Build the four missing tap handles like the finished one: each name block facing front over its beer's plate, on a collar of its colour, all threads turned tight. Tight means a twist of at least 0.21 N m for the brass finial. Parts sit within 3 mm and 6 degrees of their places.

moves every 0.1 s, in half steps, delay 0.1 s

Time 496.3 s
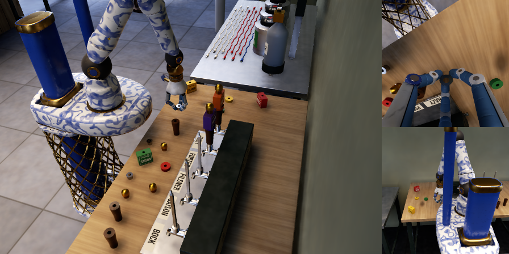C540 R478711529500600501597500524016t500485646i515508647m486508646e451574515

R510448412498512499500
R509448411500510500500
R509450409499510502500
R511450410499512502500
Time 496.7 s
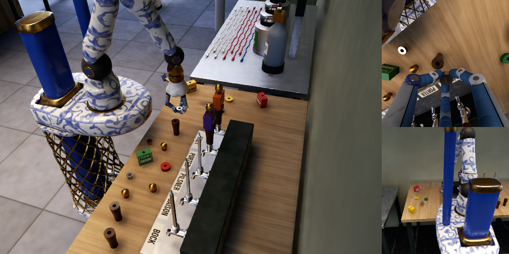C540 R480700510500600501599500515016t500485646i515508647m486508646e439568503

R510450412498512499500
R510450412498512499500
R510450412499512502500
R510450412499512502500
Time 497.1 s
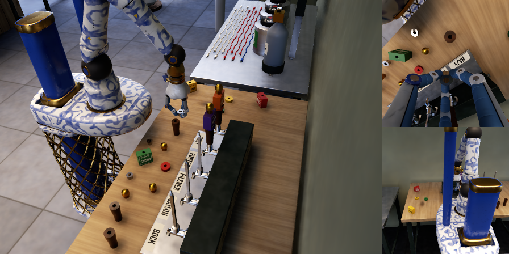C540 R483689490500600501600500506016t500485646i515508647m486508646e429566500

R510450412498512499500
R509450411498512499500
R509450411497512501500t500507497i488494494m511495495
R510450412497512501500
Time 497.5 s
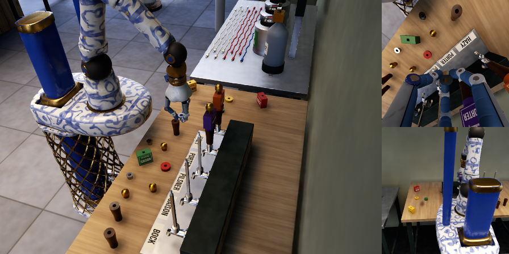C540 R485677470500600501600500497016t500485646i515508647m486508646e426565497

R510452412500510500500
R509452411500510500500
R509454411498512499500e505512465
R510456412498512499500
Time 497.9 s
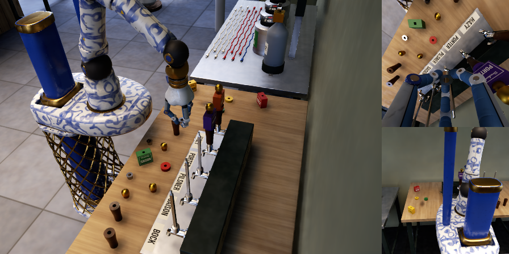C540 R487666451500600501599500488016t500485646i515508647m486508646e427566492

R510460408497512501500
R511464406499512502500
R511468406500512500500
R510472403498512499500
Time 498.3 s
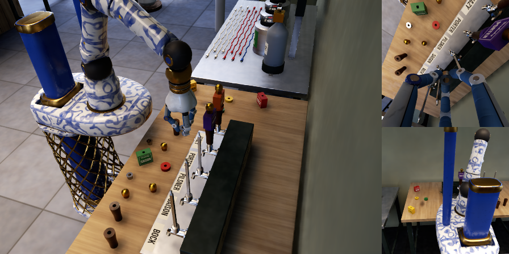C540 R489658430499600501598501479016t500485646i515508647m486508646e430571482

R510478403498512499500
R511484410498510499500
R507492428498508499500
R505496452498506499500
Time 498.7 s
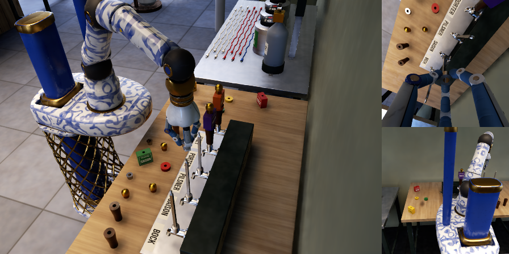C540 R492653409499600501596501471016t500485646i515508647m486508646e436579470

R503496475
hold
hold
hold
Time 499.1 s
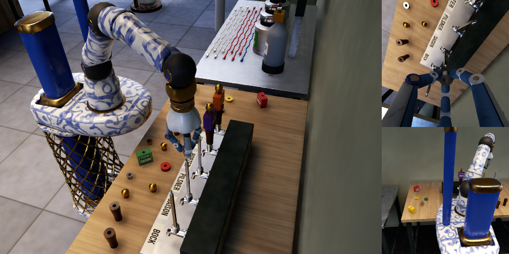C540 R492653405500600500595500469016t500485646i515508647m486508646e438584465

hold
R499516502t500506497i489495494m509496495
R496530503t500505498i490496495m508497496
R496532503i491496496m507497497
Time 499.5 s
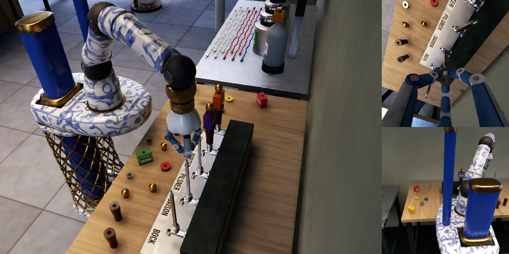C540 R492655405500600500595500469016t500485646i515509646m486508646e438584465

R497530501t500504498i492496496
R498528499m506498497
R500526500t500503499i494497498m505498498
R499524502499500497500t500501499i498499499m502499499
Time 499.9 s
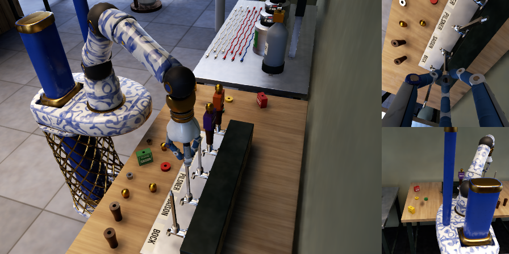C540 R491662405500600500595500469017t500485646i515509646m486509646e438584465

R499522502498500495500t500499500i501500500m499500500
R497522501495500487500t500499500i501501500m499501500
R497524501493500477500t500499500m499501500
R496528500491500472500
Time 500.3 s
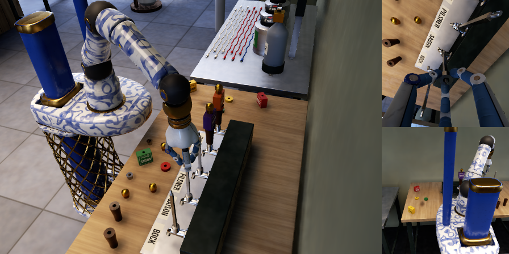C540 R491668405507600498595492469020t500483647i517509647m484509647e436583465

R496530500488500468500
R496532500489500466500
R495532502489500466500
R496534500489500466500i500500499
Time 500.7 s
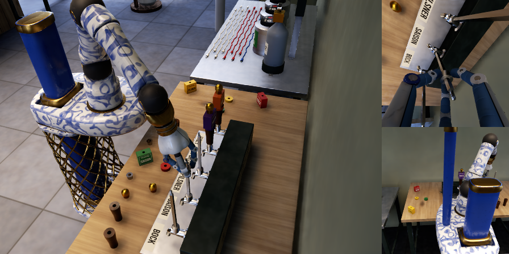C540 R491676405534593489589464471022t500483647i517510647m484510647e425577467

R496536500489500466500
R494542499490500473500
R496550500492500479500i499499499m501499500
R498558499i498499499
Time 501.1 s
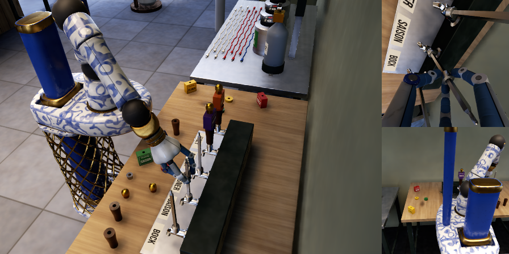C540 R491684406551585483581447474022t500483647i518511647m484510647e416578463

R499560497
R501558498i497498499
R500550500
R498538499i496498499
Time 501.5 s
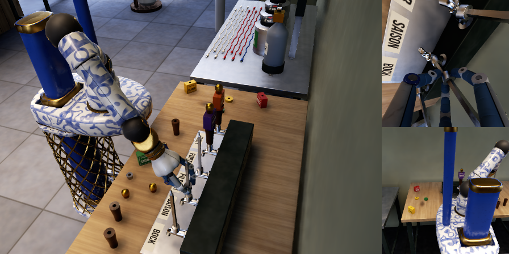C540 R491696405553583482579444475022t500482647i518510647m485509647e412586453

R500526500t500498500i498500499m497502500
R500512500t500490500i504503499m492504500
Rt500488499i506504499m492505500
Rt500492500i507504499
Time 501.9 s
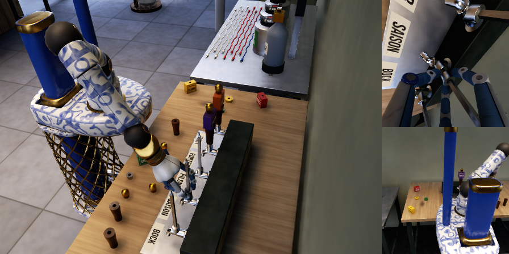C540 R491701405553583482579444475029t500477647i520511646m481511647e412590449

Ri504503500m497502500
Ri501501501
Rt500501500i499500501
hold
R500500500i499499500
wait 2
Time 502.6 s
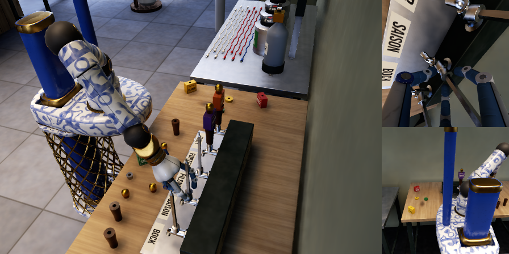C540 R491701405553583482579444475039t500472646i524514647m476514647e412590450

hold
R497498501t500497500i503501500m497501500
R484490506501500503500t500493500i507504500m493504500
R468478512502500505500t500493500
R447468519503500512500
R433464524506500520500
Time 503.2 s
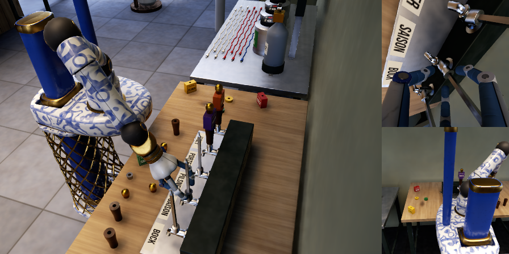C540 R487699407552584483580445474050t500467647i529516647m471517647e411587452

R436470523510500527500
R442478519512500532500
R439486511512500535500
R431492505511500534500
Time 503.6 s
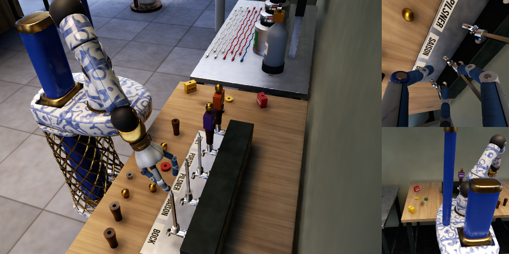C540 R473693412535593488588463472054t500465646i531518647m469518647e416577465

R418506495511500529500
R413520483508498526500
R411530474506498520500
R412534472505498518500
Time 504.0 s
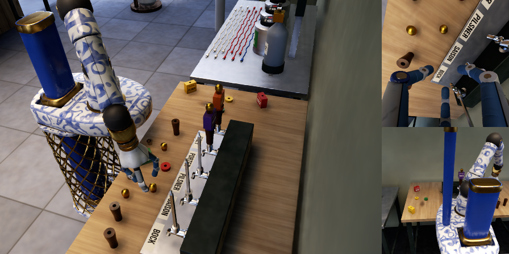C540 R455694411515599495594484470055t500465646i531518647m469518647e418576467

R412532470504498515500
R420532473504498515500
R437526479503498512500
R458516485
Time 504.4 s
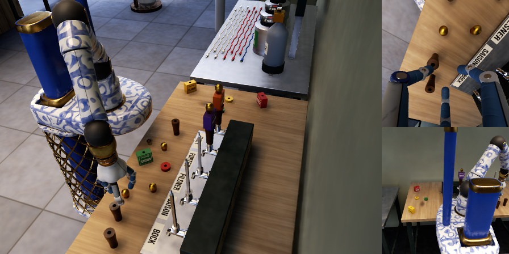C540 R435701405504600499596496471055t500465646i531518647m469518647e416580460

R479506492500500504500
R492502498
hold
hold
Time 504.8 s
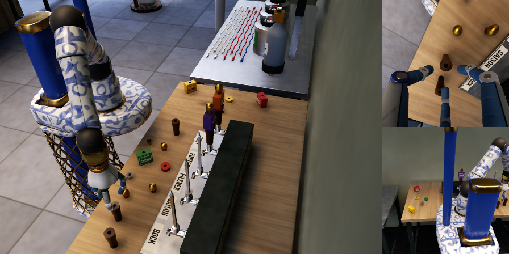C540 R429703403500600500596500472055t500465646i531518647m469518647e415582458

hold
R503518504i499499500m501499500
R503536508t500504499i495497498m506497498
R502548505t500502500i498499500m502499500
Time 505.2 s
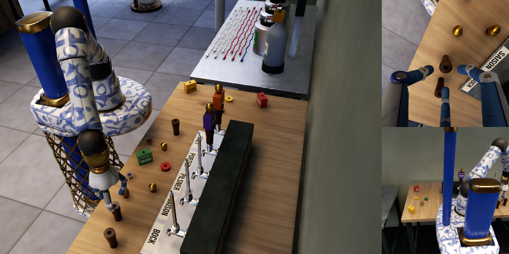C540 R430707404500600500596500472052t500466646i530517646m471517646e416584456

R501548503i498499500m502499500
R499540502t500504499i496497499m504497499
R500526500t500501500i499500500m501499500
R500512500t500504499i495497499m505497499
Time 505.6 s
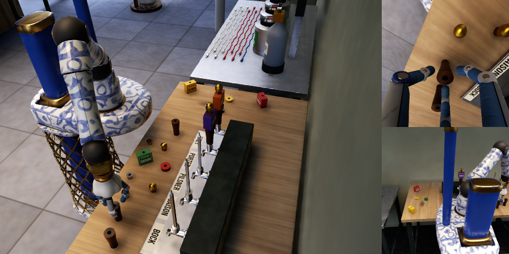C540 R430716404500600500596500472045t500469646i527515646m474515646e417588452

Rt500499501i502501501m498501501
hold
Rt500498501m497502501
Rt500502500i498499500m502499500
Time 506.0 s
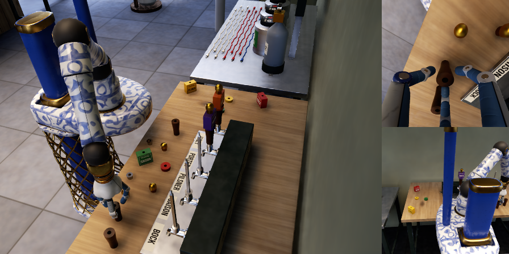C540 R430717404500600500596500472046t500469647i527515646m473515646e417589451

Rt500505500i496498500m504498500
hold
Rt500505500i496498500m504498500
Rt500505500i496498500m504498500
Rt500505500i496498500m504498500
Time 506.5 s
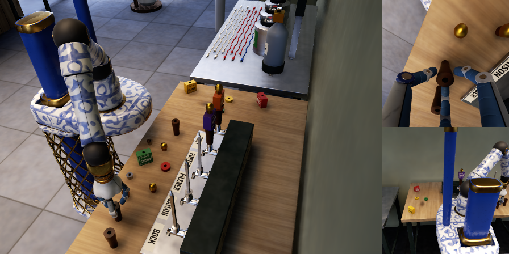C540 R430717404500600500596500472037t500474647i524514646m477513646e417588451

Rt500505500i496498500m504498500
Rt500502500i496498500m504497500
Rt500502499i497498499m503498499
Rt500506497i493496496m507495496
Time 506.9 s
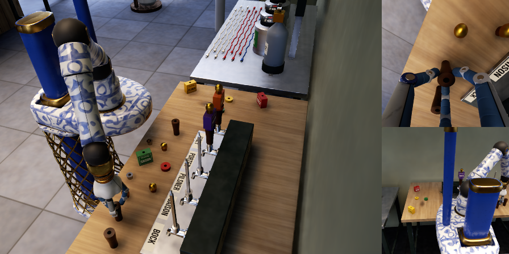C540 R430717404500600500596500472031t500478647i521512647m480512647e417588451

Rt500509496i489494495m511494494
Ri490494495
R500496500
R502478501
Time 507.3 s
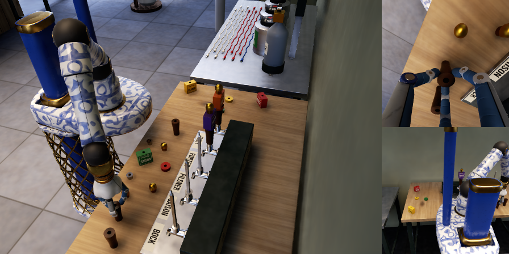C540 R430717404500600500596500472028t500478646i520511646m481511646e417589451

R506456501
R522434501500494500500
R541420502500490500500
R555414501500486500500
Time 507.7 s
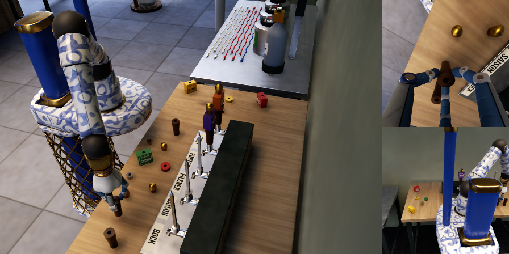C540 R432708404500600500596500474028t500478646i520511646m481511646e417584456

R561416502501484498500
R561418502503486499500
R564416501502486501500
R564416501500484500500
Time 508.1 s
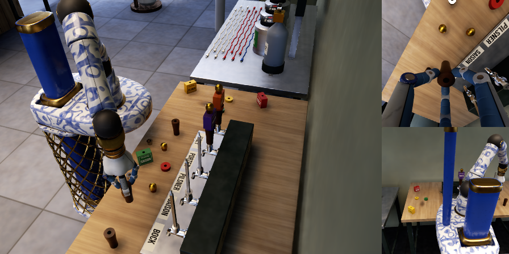C540 R445689404500600500599500484028t500478646i520511646m481511646e419577465

R561416502500484500500
R561418502500486500500
R562418500501486498500
R561418502501484498500
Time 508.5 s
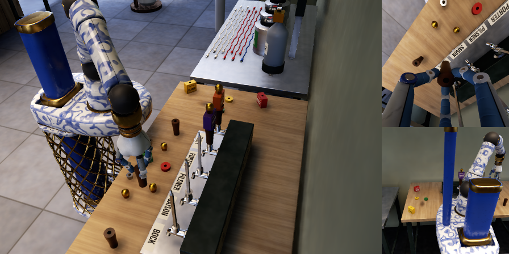C540 R459670405500600500600500496028t500478646i520511646m481511646e422575470

R561418502500484500500
R565420502500486500500
R568426501500486500500
R572436501500484500500
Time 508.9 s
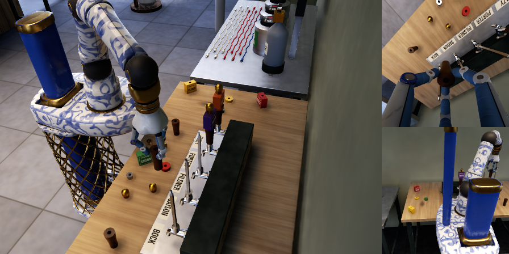C540 R473651405500600500600500507028t500478646i520511646m481511646e426575471

R576448503501484498500
R568466501501488498500
R550484501500492500500
R526496501
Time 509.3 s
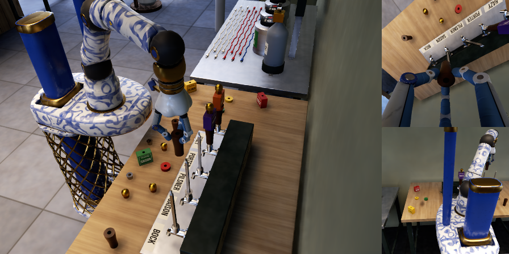C540 R488639405500600500598500518028t500478646i520511646m481511646e435581467

hold
hold
hold
hold
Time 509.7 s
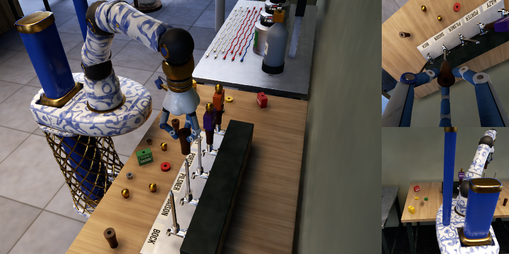C540 R492639405500600500598500520028t500478646i520511646m481511646e437583466

R501516498
R499530497
R499532497
R500528500
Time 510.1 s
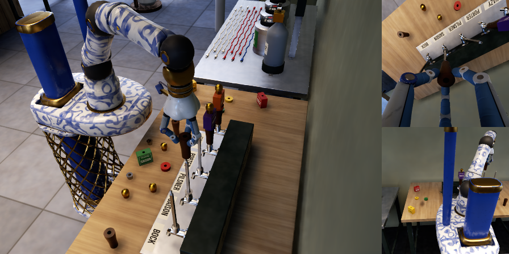C540 R492643405500600500598500520028t500478646i520511646m481511646e437583466

R499526502e492500494
R500526500e493500492
R498530499
R500534500
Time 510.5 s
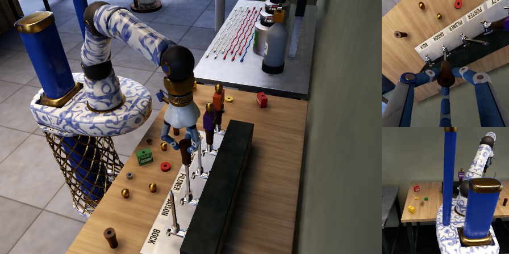C540 R492650405500600500598500520028t500478646i520511646m481511646e436583465

R500542500
R499550497
R499560497
R500570500
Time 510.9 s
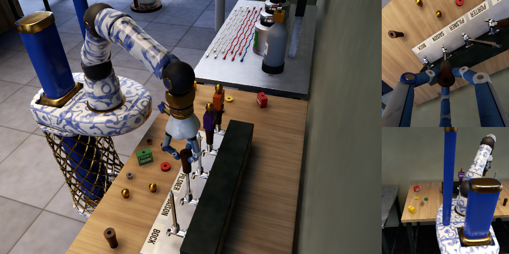C540 R492660405500600500598500520028t500478646i520511646m481511646e436584464

R500576500
R501576498i490496496m509494496
R501566498
R503548499
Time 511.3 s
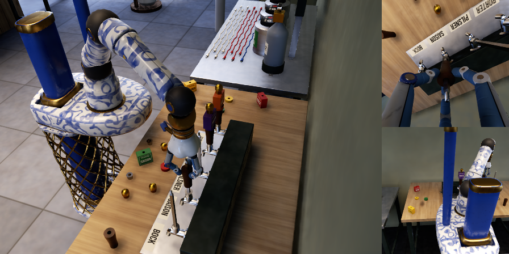C540 R491677405500600500598500520028t500478646i520511646m481511646e438587461

R502534501
R500522500t500506498i492497497m506496498
R501510498t500502499i497499499m502499499
R501504498t500499500i501500500m499500500
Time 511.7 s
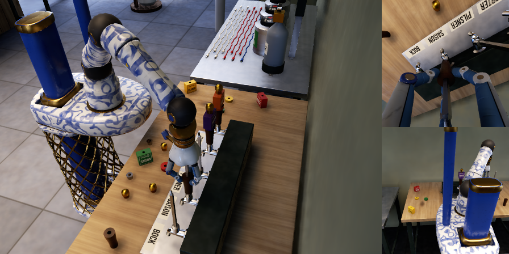C540 R491684405500600500598500520029t500478646i520511646m481511646e439589459

Rt500499500i501501500m499501500
R500500500t500498500i501501500m498501500
Rt500498500i501501500m498501500
Rt500496500i503502500m497502500
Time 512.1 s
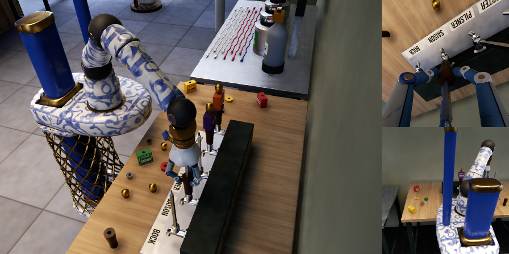C540 R492684405500600500598500520033t500476647i522512646m479512646e439589459

Rm497502500
Rt500497500i502501500
Rt500498500i501501500m498501500
hold
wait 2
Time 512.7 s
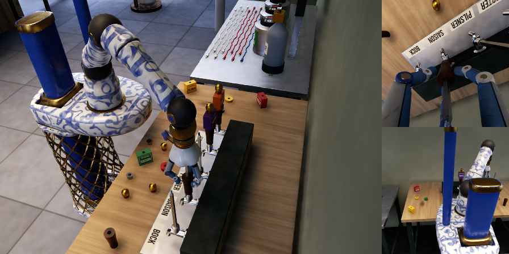C540 R492684405500600500598500520041t500471647i525514646m476514646e439589459

Rt500497500i503502500m497502500
hold
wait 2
R500488500t500495500i504503500m495503500
R500466500t500494500i505503500m494503500
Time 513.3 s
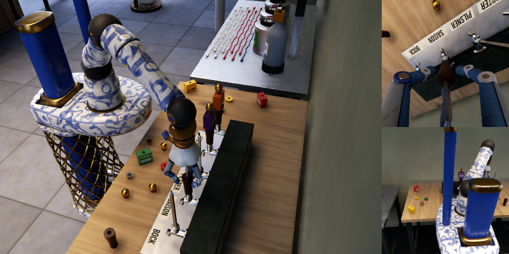C540 R492684405500600500598500520047t500469647i528516646m473516646e439589459

R500438500t500494500
R500412500t500497500
R500402509
R505402522
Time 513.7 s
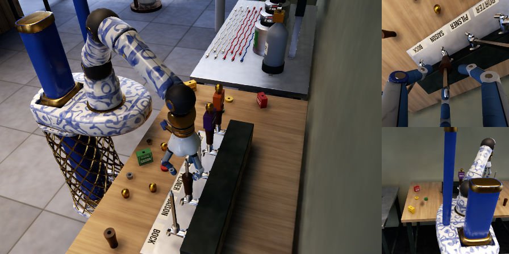C540 R492671405500600500598500520059t500462647i532519646m467519646e437586462

R511420547
R517450577
R522470594
R524478600
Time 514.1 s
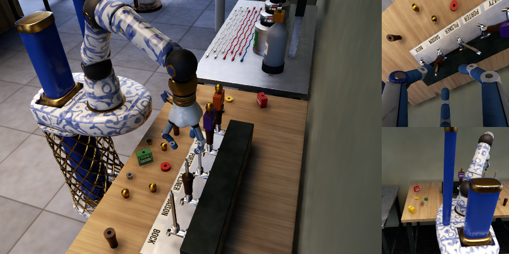C540 R494654415500600499598500520060t500462647i533519646m467519646e435578471

R523482601
R525484602
R525488602
R523490601
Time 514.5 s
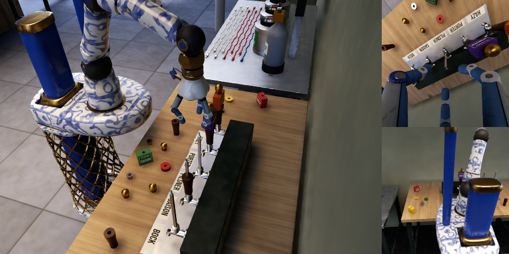C540 R499650438500600499598500520060t500462647i533519646m467519646e433571483

R523492601
R524494604
R525496602
R525498602
